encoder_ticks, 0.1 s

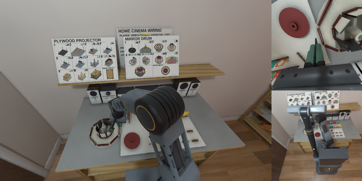R joints -32 23 111 -1 46 -138, 422 223 141, 1 -1 -100, 17 99 -1, 3. Torso joints 481. Base. Head -6 39. Camera 25 158 740, 77 -8 -63, -10 -100 0
1684,2313,3309,2034,2568,483,3,481,0,0,2048,1983,2492

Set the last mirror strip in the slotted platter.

1632,2361,3230,2045,2600,454,0,481,0,0,2048,1983,2493
